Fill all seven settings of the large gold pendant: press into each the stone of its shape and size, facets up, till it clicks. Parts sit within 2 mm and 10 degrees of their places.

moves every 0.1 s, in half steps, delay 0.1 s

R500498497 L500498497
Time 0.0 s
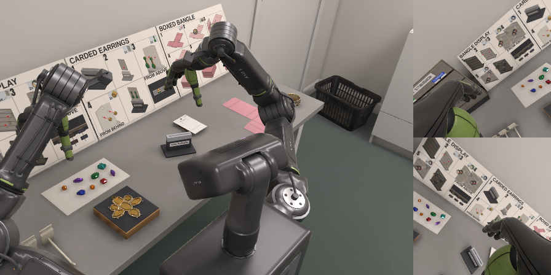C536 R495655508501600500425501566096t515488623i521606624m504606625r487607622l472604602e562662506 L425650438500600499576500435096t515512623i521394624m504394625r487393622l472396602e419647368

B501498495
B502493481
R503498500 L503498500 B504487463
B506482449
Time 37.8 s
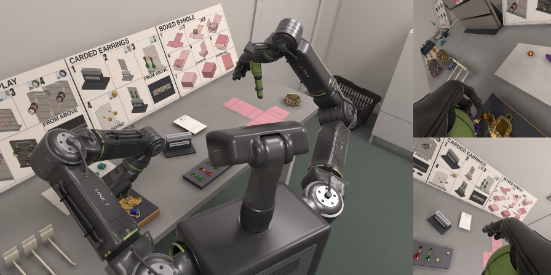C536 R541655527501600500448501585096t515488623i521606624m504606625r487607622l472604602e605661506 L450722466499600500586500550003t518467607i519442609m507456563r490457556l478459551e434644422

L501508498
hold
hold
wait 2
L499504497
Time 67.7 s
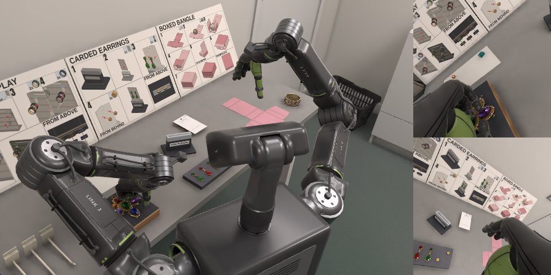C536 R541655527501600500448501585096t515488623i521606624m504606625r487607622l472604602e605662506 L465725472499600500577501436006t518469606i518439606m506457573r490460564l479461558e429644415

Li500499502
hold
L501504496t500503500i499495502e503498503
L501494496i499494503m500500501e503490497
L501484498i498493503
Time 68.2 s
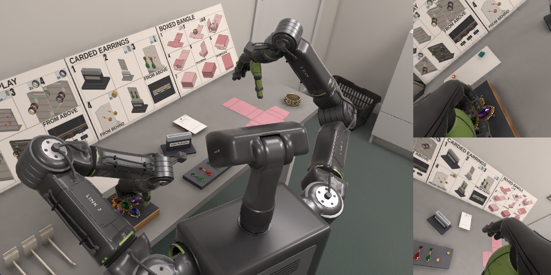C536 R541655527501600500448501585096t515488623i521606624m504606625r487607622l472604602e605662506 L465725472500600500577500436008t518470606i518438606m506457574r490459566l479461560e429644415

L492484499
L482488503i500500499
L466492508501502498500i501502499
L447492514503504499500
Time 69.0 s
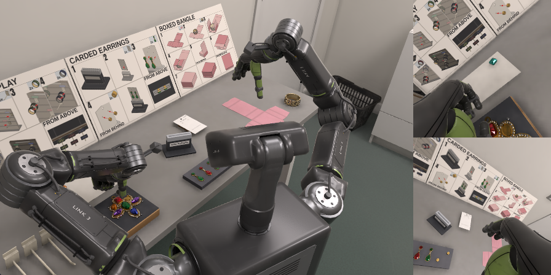C536 R541655527501600500448501585096t515488623i521606624m504606625r487607622l472604602e605662506 L446722478500600500573499432011t518472606i518434608m506457574r490459566l479461560e422646404

L398500529502508501500
L399504530502508501500
L406518528502508501500
L416530525502506501500e480550496
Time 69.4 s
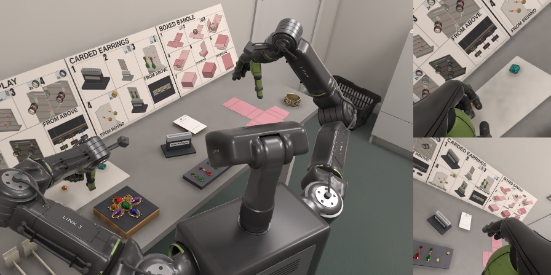C536 R541655527501600500448501585096t515488623i521606624m504606625r487607622l472604602e605662506 L421724486501600500568499427011t518472606i518434608m506457574r490459566l479461560e415653397

L430532519502506501500
L447528514
L467516510501502503500
L484512505
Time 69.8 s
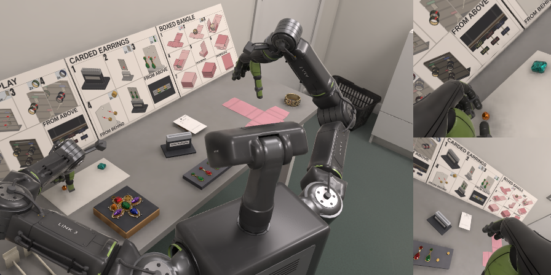C536 R541655527501600500448501585096t515488623i521606624m504606625r487607622l472604602e605662506 L409730489500600500566500425011t518472606i518434608m506457574r490459566l479461560e413660397

L493514502
L498518499
L501512498
L501504498
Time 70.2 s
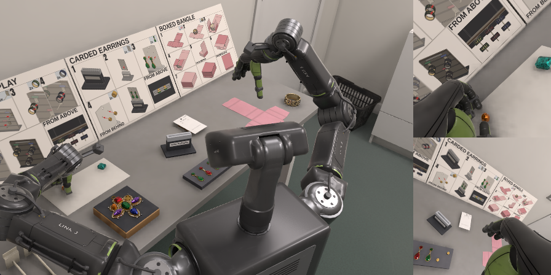C536 R541655527501600500448501585096t515488623i521606624m504606625r487607622l472604602e605662506 L407734490500600500565500424011t518472606i518434608m506457574r490459566l479461560e413662398

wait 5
L503498499
hold
hold
hold
Lt500496500i500505500
hold
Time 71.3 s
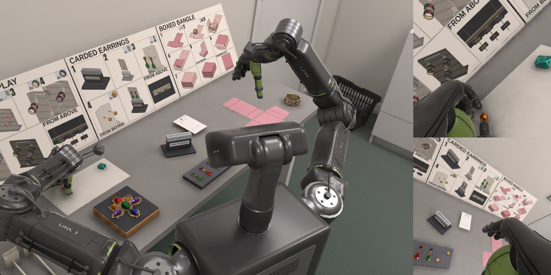C536 R541655527501600500448501585096t515488623i521606624m504606625r487607622l472604602e605662506 L408734490500600500565500424011t518472606i518434608m506457574r490459566l479461560e413663398

L503498499i500505500
Lt500498500i501506500
L501498498t500498500i501506500
Lt500502500i501506499
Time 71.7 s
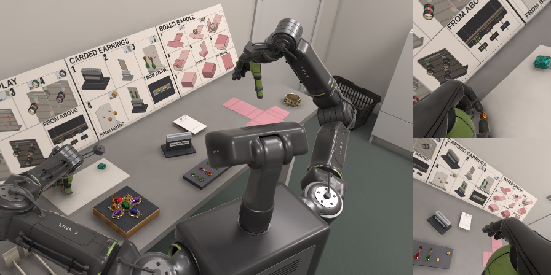C536 R541655527501600500448501585096t515488623i521606624m504606625r487607622l472604602e605662506 L408734490500600500565500424004t518467606i518441608m506457574r490459566l479461560e413663399

Lt500501500i500502499
Lt500497498i500503497m500500498r500500499l500500499
Li500502498m500500497r500500497l501500497
Lt501495498i501503499m500500497
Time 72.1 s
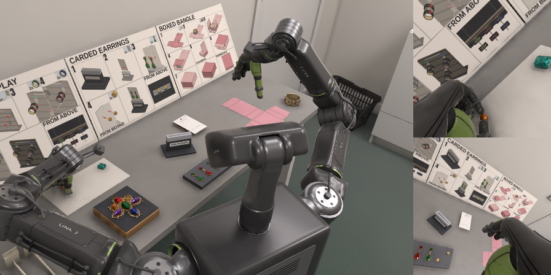C536 R541655527501600500448501585096t515488623i521606624m504606625r487607622l472604602e605662506 L408734490500600500565500424004t518468606i519443608m506457574r490459566l479461560e413663398

L501494498i501505498m500500497r500500497
L501486498t500495498i501506498m500500497r500500497l500500498
L501478498t500494497i501507497m500500497l500500498
L501470498i501508497m500500497r500500497l500500498
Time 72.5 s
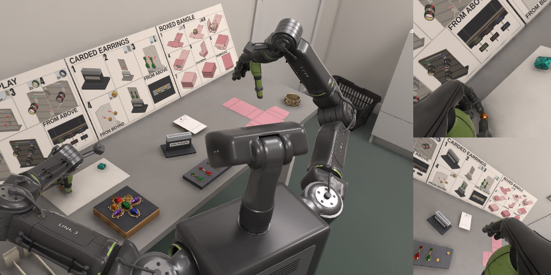C536 R541655527501600500448501585096t515488623i521606624m504606625r487607622l472604602e605662506 L408733490500600500565500424003t518467607i519442608m506457570r490460562l479461556e413662398

L501474498t500492496i501509496m500500497r500500497l500499498
L501486498
Lt501491495i502509494m500500497r499499498l500499498
hold
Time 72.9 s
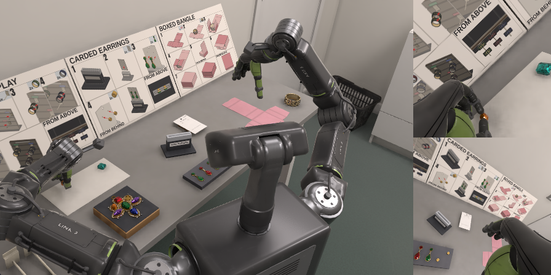C536 R541655527501600500448501585096t515488623i521606624m504606625r487607622l472604602e605662506 L408729490500600500565500424003t517467607i518443609m506457566r491460559l479460554e413661397

hold
L508492496500502500500i502509495m500499498r500499498l500499498
L519486494
L533474490500504500500e504480495
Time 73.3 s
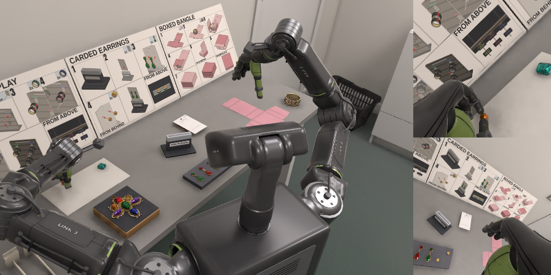C536 R541655527501600500448501585096t515488623i521606624m504606625r487607622l472604602e605662506 L408728490500600500565500424003t518467607i518443609m506456564r490459558l478459552e413660397

L549466485500506500500e505474491
L570466479501508498500e505476491
L589474475500508500500e506478494
L600484472500510500500e509480503
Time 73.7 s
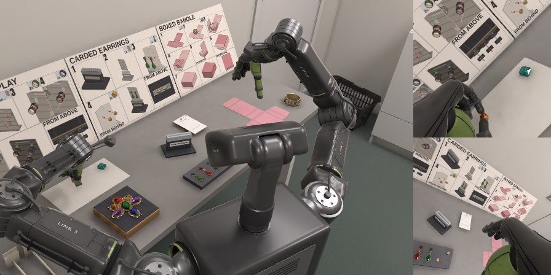C536 R541655527501600500448501585096t515488623i521606624m504606625r487607622l472604602e605662506 L422722486500600501561501421003t518467607i519443609m506456563r490458556l478459551e414654395

L602494471498510499500e511482512
L601498470498510499500e513482519
L598500471498510499500
L584504475498510499500
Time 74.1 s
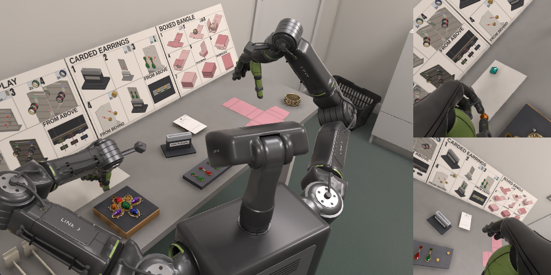C536 R541655527501600500448501585096t515488623i521606624m504606625r487607622l472604602e605662506 L444720480500600500555501417003t518467607i519443609m506456563r490458556l478459551e417650398

L566506480501508498500
L544506487501504498500
L526506492
L510508495498502499500
